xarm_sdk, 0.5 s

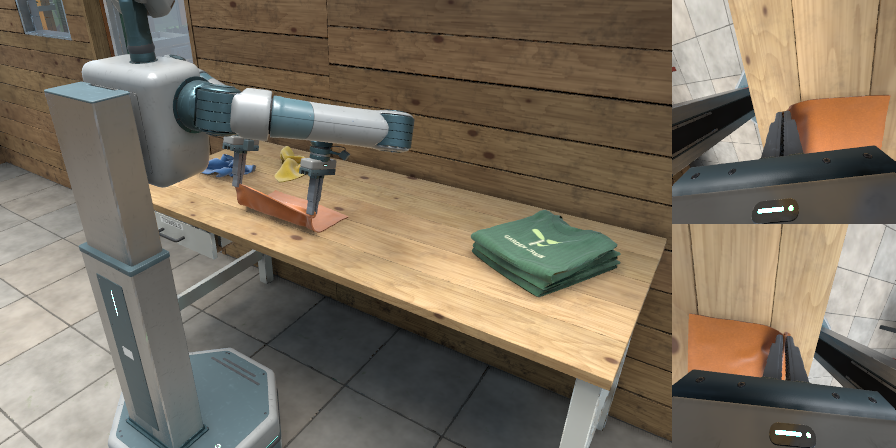R 403 -232 892, -30 0 -95, -95 0 30, 6. L 399 98 910, -30 0 -95, 95 0 -30, 3. Base. Camera -758 -1207 1648, 70 53 -47, 59 -81 -3
right.set_servo_cartesian([402.8, -232.0, 891.8, 162.6, 0.0, -90.3])
right.set_gripper_position(41)
left.set_servo_cartesian([398.8, 98.5, 909.6, -162.5, 0.0, 90.1])
left.set_gripper_position(17)
base.move(0.0, 0.0, 0.0)

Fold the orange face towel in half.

right.set_servo_cartesian([449.6, -232.9, 898.7, 156.5, -0.2, -90.1])
right.set_gripper_position(50)
left.set_servo_cartesian([459.5, 97.8, 918.7, -156.4, -0.1, 90.1])
left.set_gripper_position(7)
